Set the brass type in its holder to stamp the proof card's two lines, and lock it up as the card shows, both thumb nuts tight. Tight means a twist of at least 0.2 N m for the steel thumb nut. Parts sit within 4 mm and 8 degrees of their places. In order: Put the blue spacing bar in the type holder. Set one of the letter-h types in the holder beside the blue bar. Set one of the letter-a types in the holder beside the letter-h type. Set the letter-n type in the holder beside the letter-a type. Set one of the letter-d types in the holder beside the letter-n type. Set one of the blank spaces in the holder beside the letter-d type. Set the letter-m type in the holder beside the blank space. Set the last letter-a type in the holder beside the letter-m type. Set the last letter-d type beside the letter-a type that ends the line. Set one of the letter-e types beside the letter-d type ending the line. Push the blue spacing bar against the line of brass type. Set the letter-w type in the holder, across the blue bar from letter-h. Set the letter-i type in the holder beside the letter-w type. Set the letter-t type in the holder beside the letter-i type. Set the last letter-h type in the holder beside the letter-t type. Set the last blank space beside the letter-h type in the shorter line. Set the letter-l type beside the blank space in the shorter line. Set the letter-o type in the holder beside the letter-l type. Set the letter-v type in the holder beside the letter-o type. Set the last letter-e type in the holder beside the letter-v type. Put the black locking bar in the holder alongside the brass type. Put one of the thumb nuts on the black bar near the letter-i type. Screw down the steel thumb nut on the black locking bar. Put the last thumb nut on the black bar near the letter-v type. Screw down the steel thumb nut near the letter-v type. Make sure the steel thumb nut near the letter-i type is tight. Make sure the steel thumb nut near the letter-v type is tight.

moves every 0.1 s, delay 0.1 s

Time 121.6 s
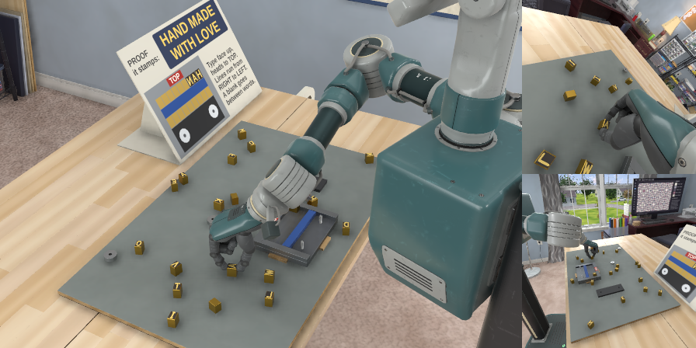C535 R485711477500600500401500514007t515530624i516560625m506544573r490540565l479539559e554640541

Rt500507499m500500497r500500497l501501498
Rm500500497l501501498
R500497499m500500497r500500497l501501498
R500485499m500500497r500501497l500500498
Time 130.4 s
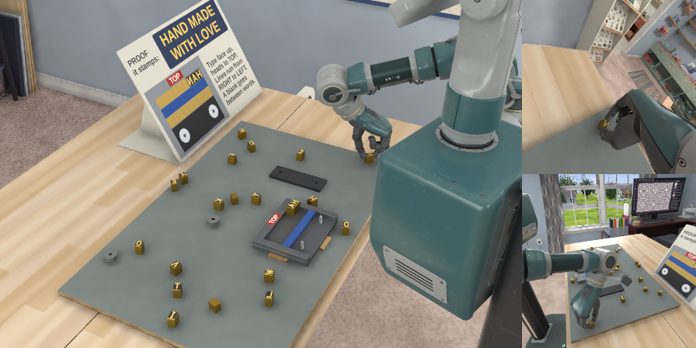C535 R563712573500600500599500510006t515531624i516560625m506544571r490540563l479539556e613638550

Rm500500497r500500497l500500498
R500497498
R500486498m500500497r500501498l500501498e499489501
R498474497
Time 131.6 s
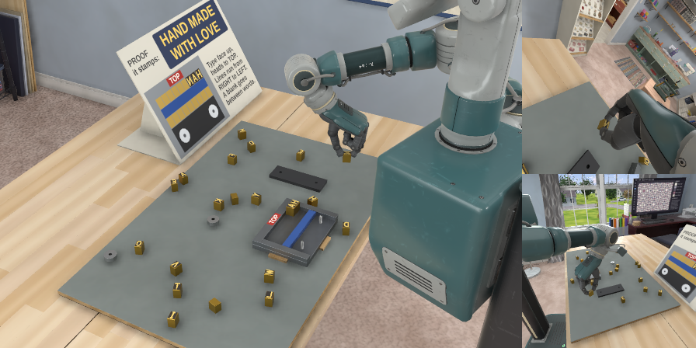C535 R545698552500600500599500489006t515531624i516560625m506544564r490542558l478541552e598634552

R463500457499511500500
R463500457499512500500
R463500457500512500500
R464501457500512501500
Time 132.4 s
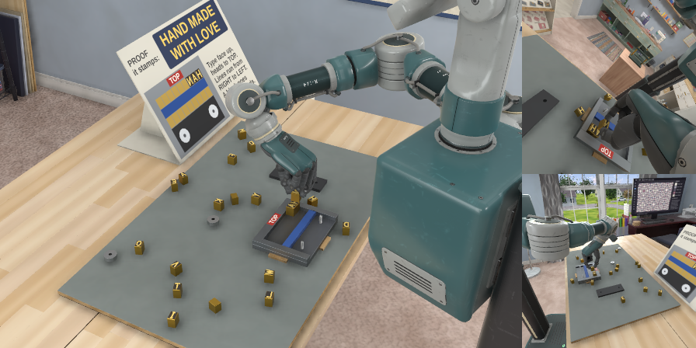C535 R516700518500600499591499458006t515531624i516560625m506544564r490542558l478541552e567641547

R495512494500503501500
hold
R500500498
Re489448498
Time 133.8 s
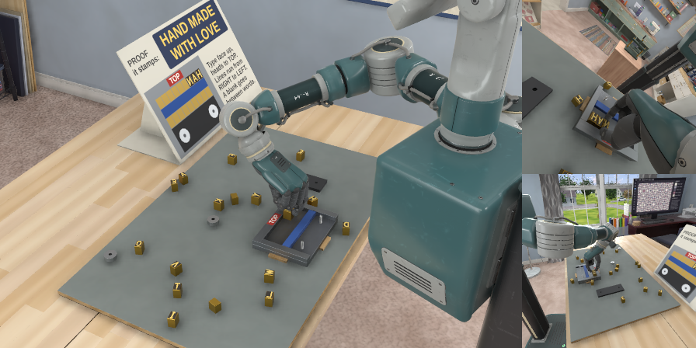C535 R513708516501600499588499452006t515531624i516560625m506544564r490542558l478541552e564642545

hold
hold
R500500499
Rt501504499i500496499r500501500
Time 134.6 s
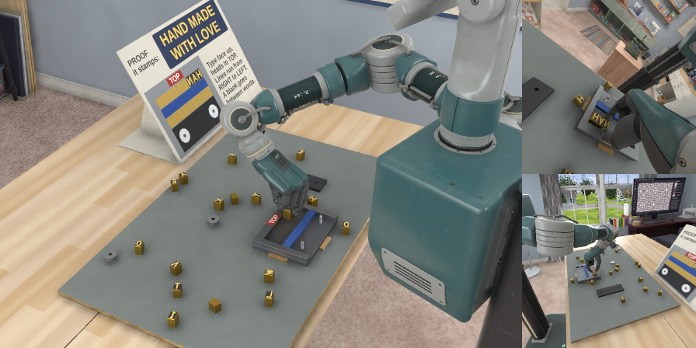C535 R513708517501600499588499452007t515531624i516561625m506544564r490542558l478541552e564640545

hold
R500499498
R500497498t500501500i500502500m500500502r500500502l500500502
R500495498t500500501m500499505l501498503
R501490498
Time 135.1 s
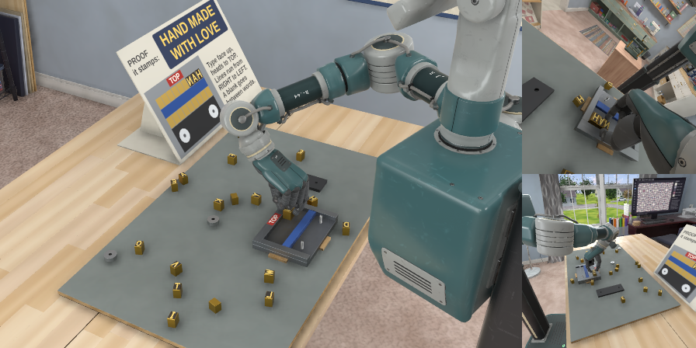C535 R513708517501600499588499452009t515529624i516562625m506544565r490541558l478541552e564640545

R501486498500501500500t500497500i499503500m500499505r500500502l501498503e501489501
R506485497500507500500t500496500i499504500m500500504r500500502l500500502e509489504
R512488495500516500500i499504500m500499503l500500502e518492507
R521493493500524501500m500500502r500500502l500500502
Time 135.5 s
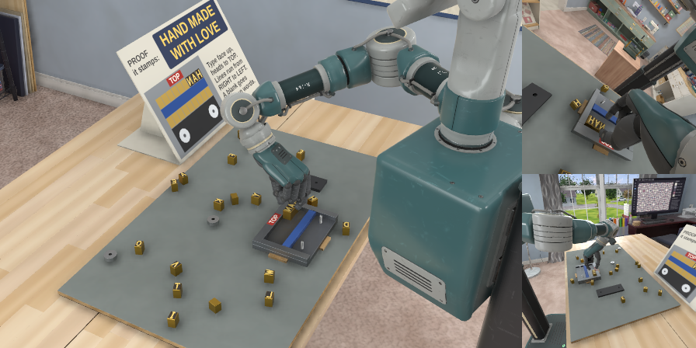C535 R514704516500600499587499451011t515528624i515565625m506543570r490541561l479539555e566637546

R526495491501529501500i500501500m500500502r500500502
R530498490500532500500r500500502l500500502
R530499489500533500500r500500502
R530500489500533500500m500501501r500500502l500500502
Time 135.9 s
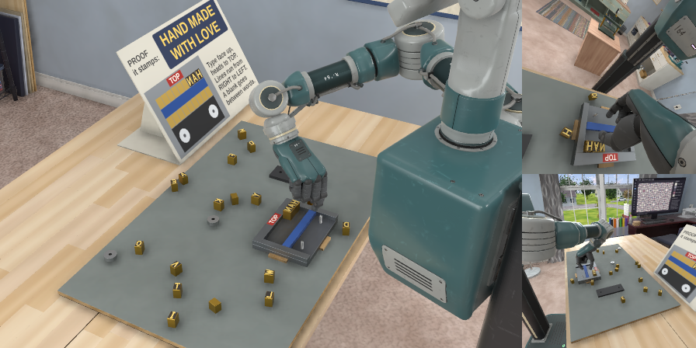C535 R524701514500600500560500420015t515525624i515569626m506543573r490541563l479539558e582636551

R530500489500532500500
R530503489500532500500r500499501
R528505490500531500500r500499501
R520507492500525500500
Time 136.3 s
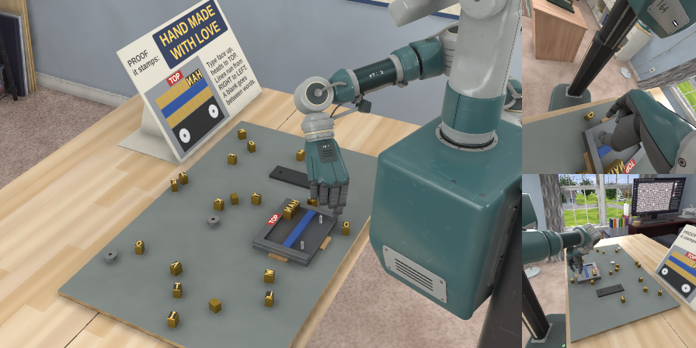C535 R536702510500600501519501402016t515525624i515569626m506544574r490541565l478539560e605636552

R512508495500518500500
R504506497500510500500
hold
hold
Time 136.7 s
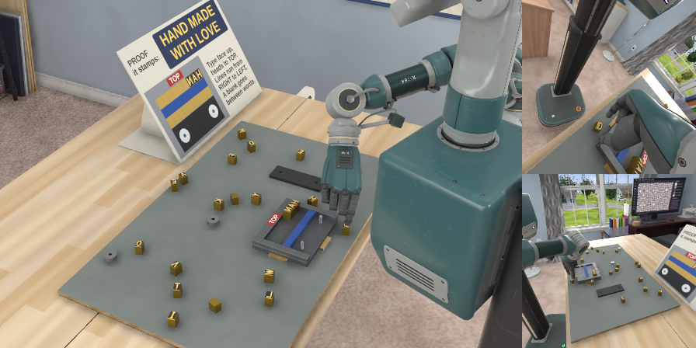C535 R542704508500600501492501400016t515525624i515569626m506544574r490540566l478539560e617637549

hold
R501508498
R501515498
R501518498
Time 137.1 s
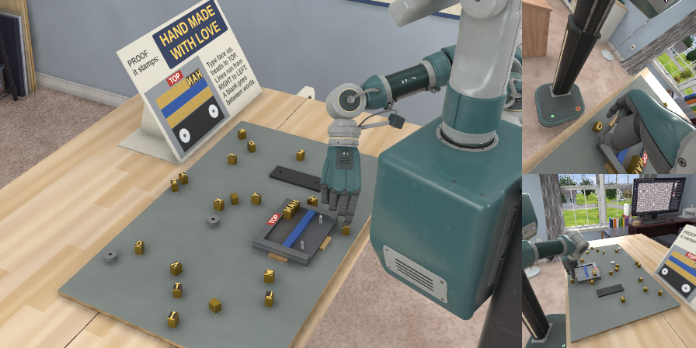C535 R542705508500600500490500400016t515525624i515569626m506544574r490540566l478539560e617637549

R500515498
R500509498
hold
hold
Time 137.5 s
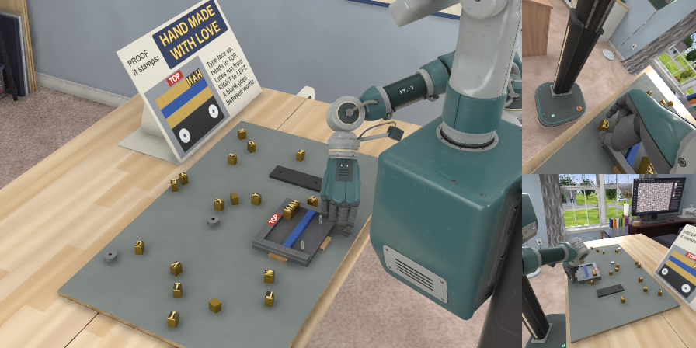C535 R542712508500600500490500400016t515525624i515569626m506544574r490540566l478539560e616640549

Rt500503500i500497500
Rt500505500i500495500
Rt500505500i500495500
Rt500505500i500494500
Rt500504500i500494500
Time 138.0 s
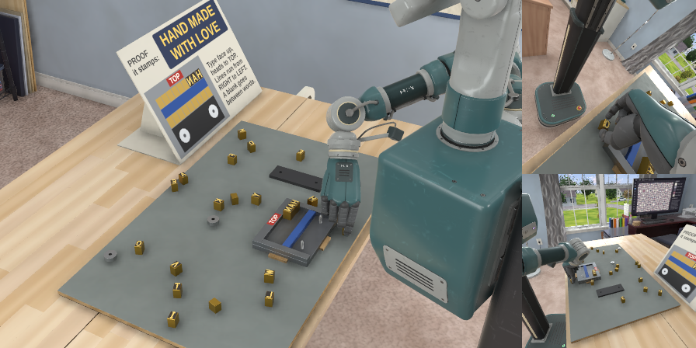C535 R542712508500600500490500400010t515529624i515565626m506544574r490540566l478539560e616640549

Rt500501500i500499500
Rt501504498i501496498m500500499r500500499l501501499
Rt501507498i501494498m500500497r500500497l501500497
Ri501494498
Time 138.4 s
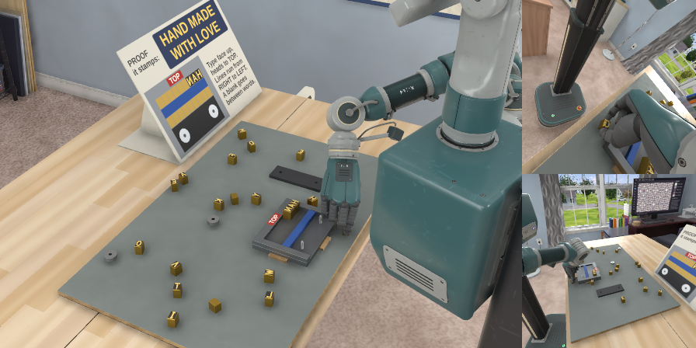C535 R542712508500600500490500400007t515531625i515562626m506544574r490540566l478539560e616640549

Rt501507498i501493498m500500497r500500497l501500497
Rm500500497r500500497l501500497
Rt500507498m500500497
Rm500500497r500500497l500500498
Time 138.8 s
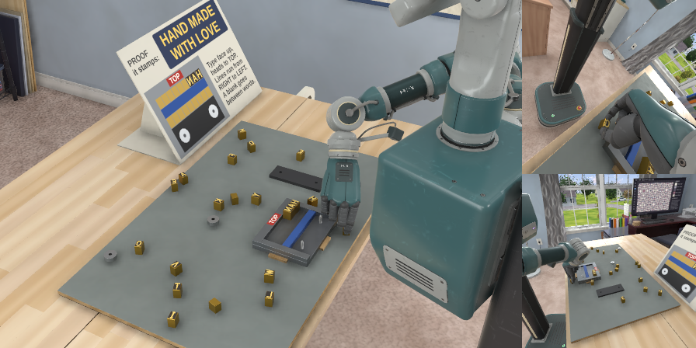C535 R542712508500600500490500400005t515532624i516561625m507544571r490540562l479539556e616640549

R500498498
R500488498m500500497r500501498l500501498
R499476499500498500500e503487501
R492470500500490500500e488486504
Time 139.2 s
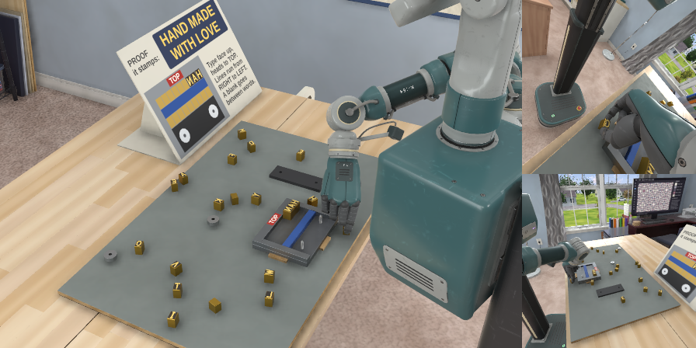C535 R542710508500600500491500400005t515532624i516561625m507544567r490540559l479539554e617639549

R484472500500480500500t501507499m500500498r500501499l500501499
R475481502499472500500
R469490503499470500500
R466496503499469500500r499501499
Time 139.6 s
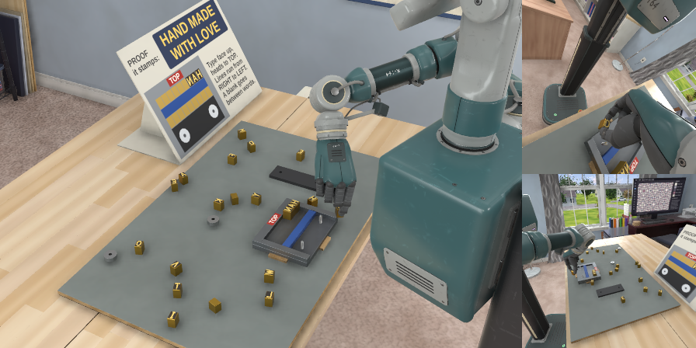C535 R537699508499600500515500401005t515532624i516561625m507544565r490541558l479541552e606635551

R466498502500469500500
R466500503500469500500
R466502503500469500500
R467506503500469500500
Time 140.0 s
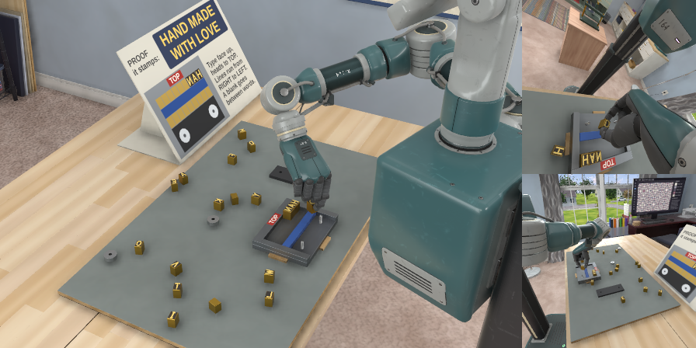C535 R523699510499600498556499417005t515532624i516561625m507544564r490542557l479541552e582636551

R470510502500470500500
R480513501500475500500
R491513500500483500500
R498509499500491500500
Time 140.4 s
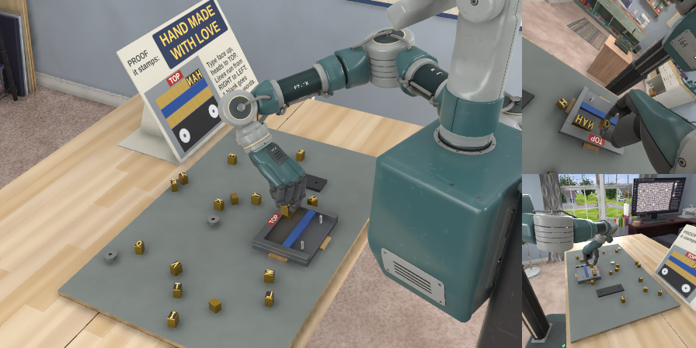C535 R511702511501600497584498446005t515532624i516561625m507544564r490542557l479541552e563638545

hold
hold
hold
R502503501502501502500
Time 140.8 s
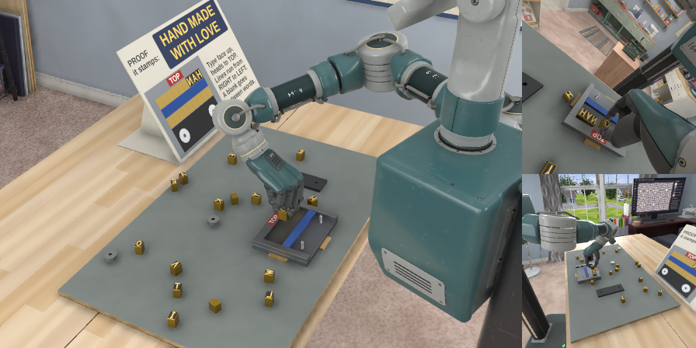C535 R510705511501600497588498453005t515532624i516561625m507544564r490542557l479541552e561639544

R504507503503502503500
R504509503
R502508501
R500505501501500500500
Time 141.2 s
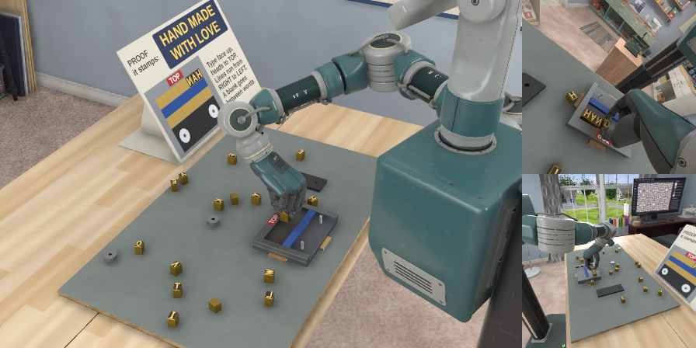C535 R511707513498600499587501451005t515532624i516561625m507544564r490542557l479541552e563639545

R500502502
hold
hold
hold
Rt501504499i500497499
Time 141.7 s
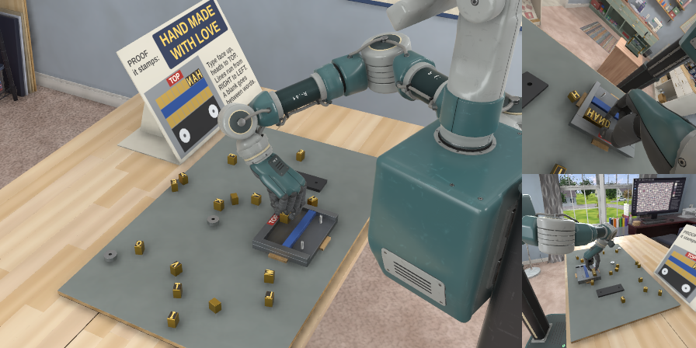C535 R511709514498600500587502451007t515531625i515562625m507544564r490542557l479541552e563640545

Rt501500500i500499500
Rt500499500i500501500
Rt500498500i500502500
Rt500498500i500502500
Rt500498500i500502500
Rt500498500m500500502r500500501l500500501
Rr500500502
R500499498m500499507r500499506l500498505
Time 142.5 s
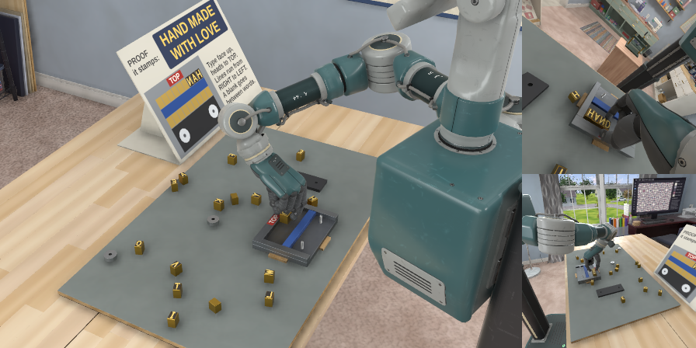C535 R512709514498600500587502451011t514528625i516564625m507544565r490542558l478541552e563640545

R500497498i500501500
R501492498t501500500m499500504r500500504l500500503
R501487499m499500502r500500502l500500503e501491501
R495484502500505500500t500497500i499503500m500500502r500500502l501500502e499491500
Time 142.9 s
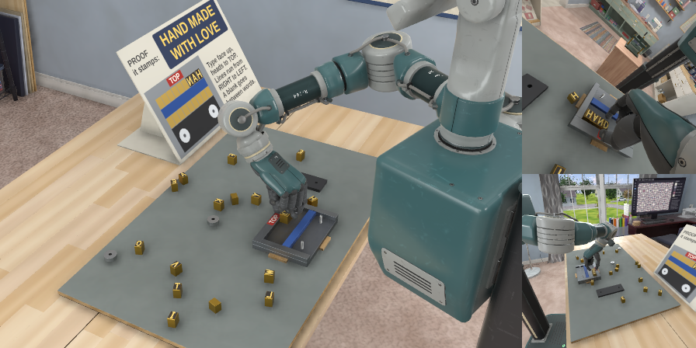C535 R512707514498600500587502451011t515528625i516566625m506543571r490541563l478540557e563639545

R485485509500513500500e497493499
R472489517500522500500t500497500m500500502r500500502l501500501
R460494526500530499500i500501500r500499501
R453497531500535499500
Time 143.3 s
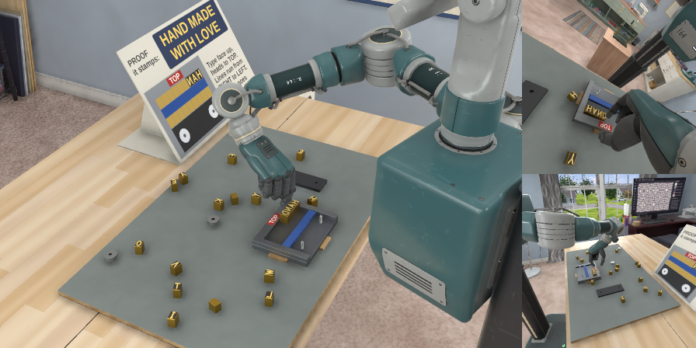C535 R504701519498600500575501434015t515525625i515568625m506543573r490541566l479539559e562636545

R452501533500536500500
R459505528501532500500
R472510519501525500500
R485511509501516500500
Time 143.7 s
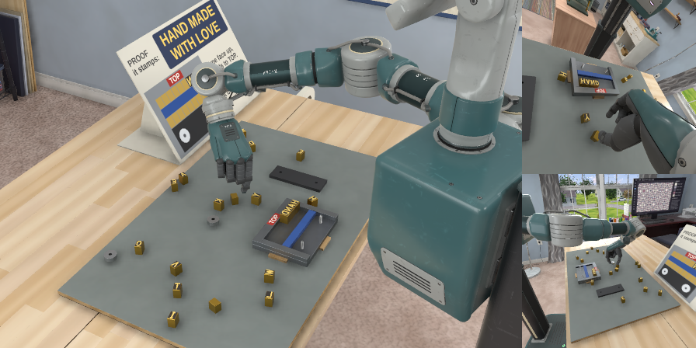C535 R487702531500600500540500408016t515525625i515568625m506543574r490540566l479539559e552639540

R495506503
hold
R500500498
hold
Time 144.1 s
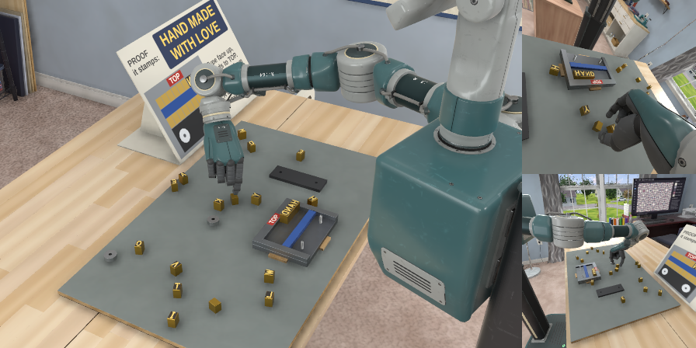C535 R484705534500600500527500404016t515525625i515568625m506543574r490540566l479539559e550642538

hold
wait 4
R502508497
R503516496
R503519496
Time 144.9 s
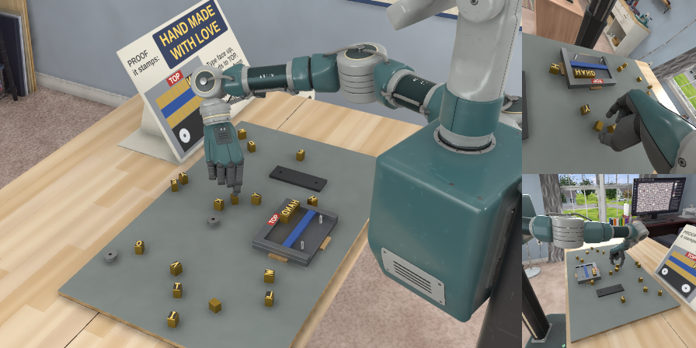C535 R484707533500600500527500404016t515525625i515568625m506543574r490540566l479539559e550642538

R501514498
R500508498
R500503498
hold
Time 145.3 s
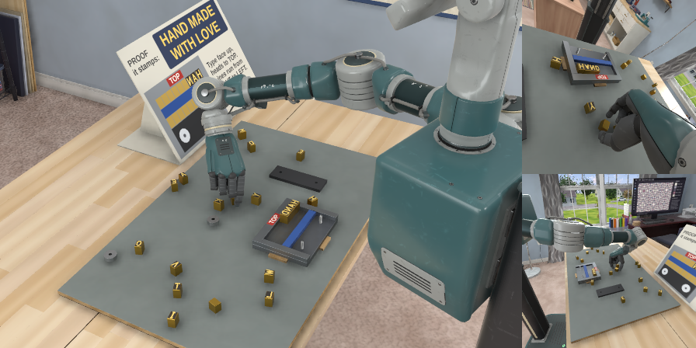C535 R484712533500600500527500404016t515525625i515568625m506543574r490540566l479539559e550645537

Rt500504500i500497500
Rt500506500i500495500
Rt500506500i500495500
Rt500505500i500495500
Rt500501500
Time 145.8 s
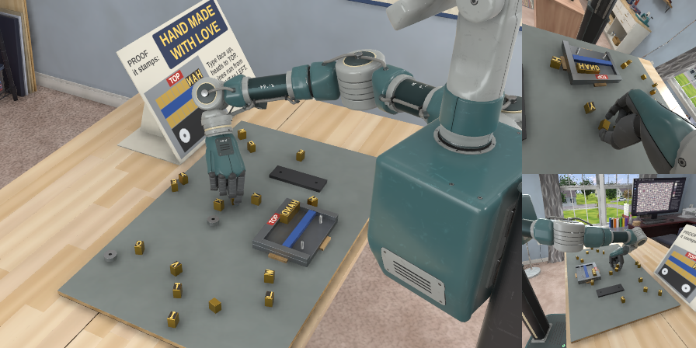C535 R484712533500600500527500404010t515529625i515565626m506543574r490540566l479539559e550645537

Rt500505499i500495499m500500499r500500499l500500499
Rt501507498i501493498m500500497r500500497l500500497
hold
Rt501508498i501493498m500500497r500500497
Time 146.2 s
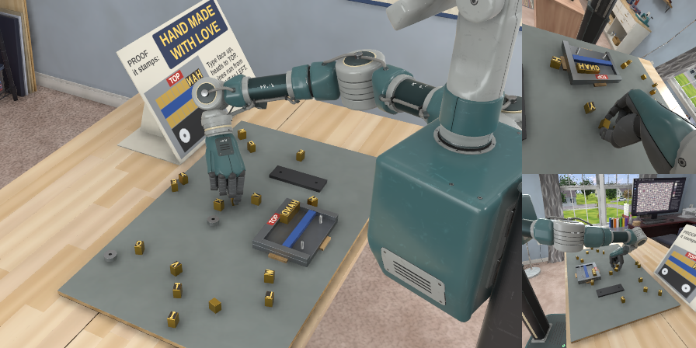C535 R484712533500600500527500404005t515532624i515562625m506543573r490540565l479539558e550645537

Rm500500497r500500497l501501498
Rm500500497l501501498
R501497498m500500497r500500497l501501498
R500485498t500507498m500500497r500501497l500500498
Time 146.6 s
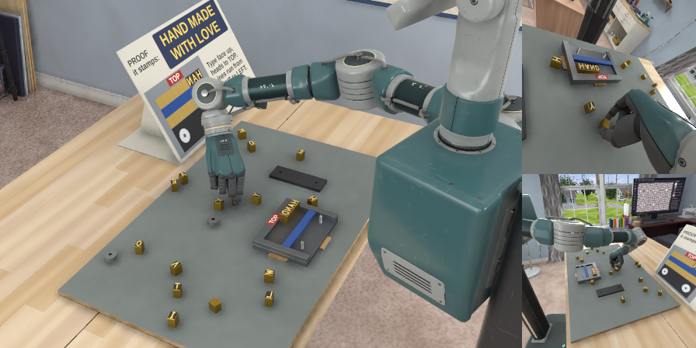C535 R484712533500600500527500404005t515533624i515561625m506543569r490540561l479540555e550645537

R502472497500498501500
R512467486500488500500m500501497l500501498
R524470474500476500500
R534481464500469499500t501507498i501493498r500501499
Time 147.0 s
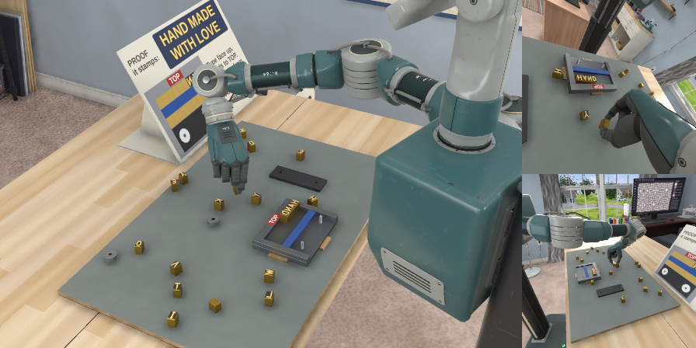C535 R486703531500600500533501406005t515533624i515561625m506544566r490541559l479540553e552641540

R539492459500466499500
R541503457500465499500e509495505
R538508459499467499500e506498503
R528515471499473498500
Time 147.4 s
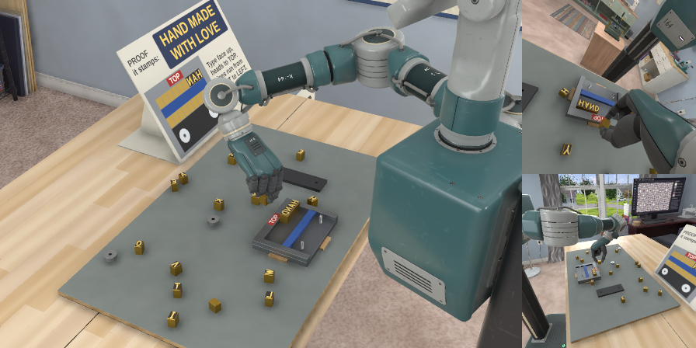C535 R503699514499600501576501435005t515533624i515561625m506544565r490541558l479541552e558636543

R516519483500481498500
R506513492500490499500
hold
R500500499500499500500
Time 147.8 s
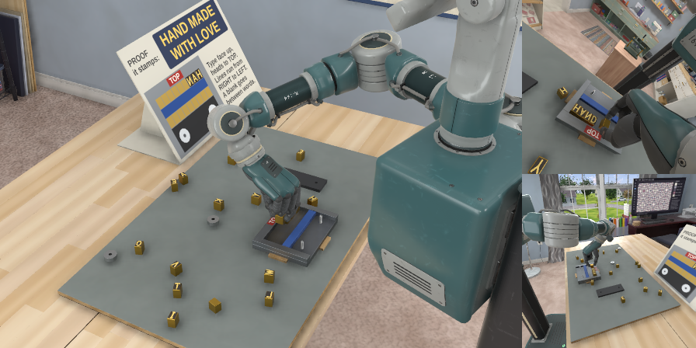C535 R509705508500600501589500454005t515533624i515561625m506544565r490541558l479541552e557638543

hold
hold
R501504502
R503508504500501499500
R503509504
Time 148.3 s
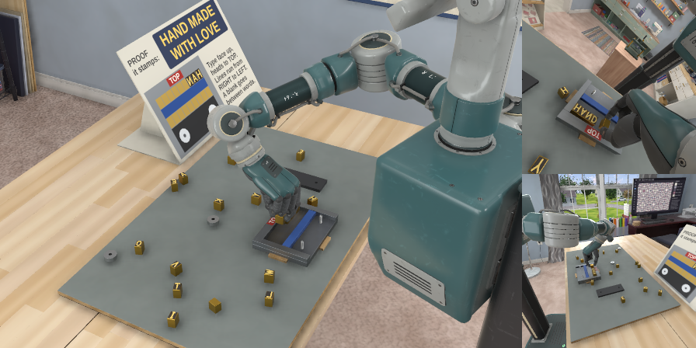C535 R509706508500600501589500454005t515533624i515561625m506544565r490541558l479541552e557638543

R502507502
R501504501
R501501501
hold
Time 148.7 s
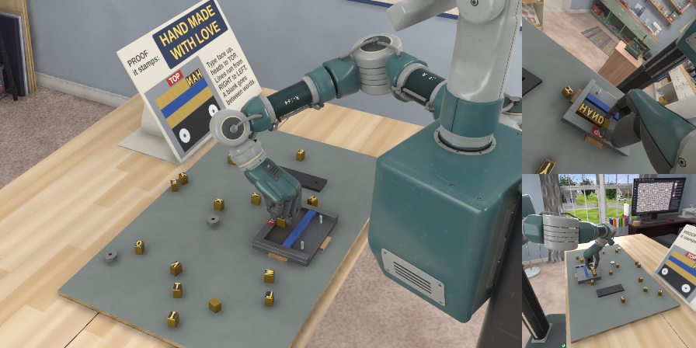C535 R510709510501600501589499454005t515533624i515561625m506544565r490541558l479541552e558640543

hold
hold
R500500499t501503499i501496499
Rt500499500i500499500
Ri500501500
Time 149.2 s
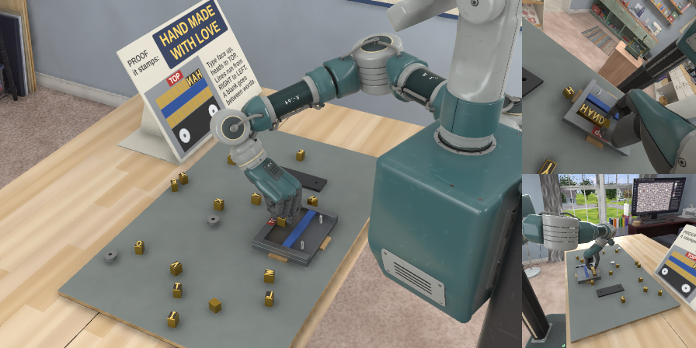C535 R510709510501600501589499454006t515533624i516562625m506544565r490541558l479541552e558640543

Rt500498500i500502500
Rt500498500i500502500
Rt500497500i500502500
hold
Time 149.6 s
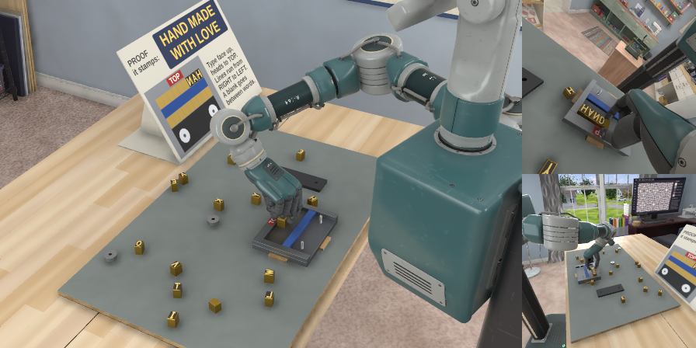C535 R510709511501600501589499454009t514530624i515565626m506544565r490541558l479541552e558640543

Rt500497500
R500499498
R500497498
R500493498m500500501
R500487499m500500502r500498503l500500502
R499484504501498500500t501497501i500503500m500497504l500499503
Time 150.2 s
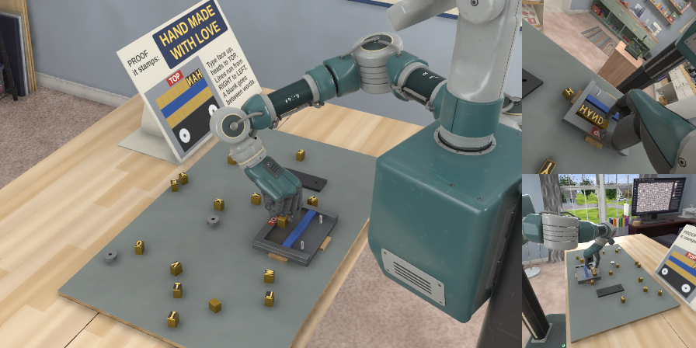C535 R510707510501600501589499454012t514528624i515565626m506544565r490541558l479541552e558639543

R495484514503495499500m500499507r500499506e494480498
R491488528505490498500l500499502e484471492
R486492541507487497500t500499500l500500502e479465487
R484496548509485497500m500500502r500500502l500500502e478473485
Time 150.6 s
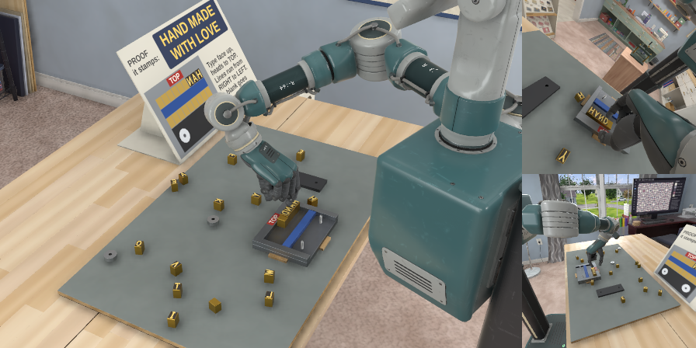C535 R507702519503600505593500462015t515525625i515568626m507543572r490540564l478540555e556631542

R484498551510484497500m500500502r500500502e481485486
R485499552510484498500l500500502
R485499552509484498500
R484499552509484499500
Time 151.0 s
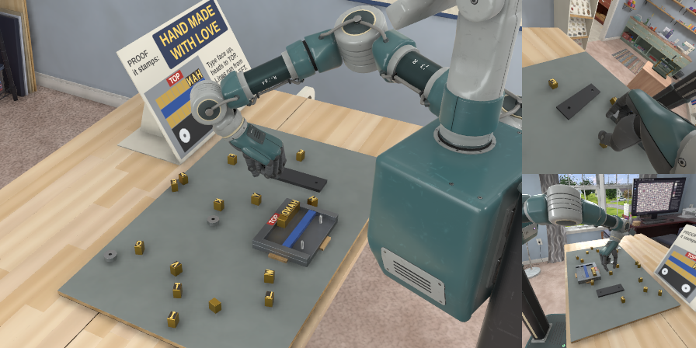C535 R501701538504598517598500481016t515525625i515568626m507543573r490540565l478540557e548624537

R484500551510483500500l500499501
R485500551510483500500l501499501
R486500551510483501500
R486501551510484501500
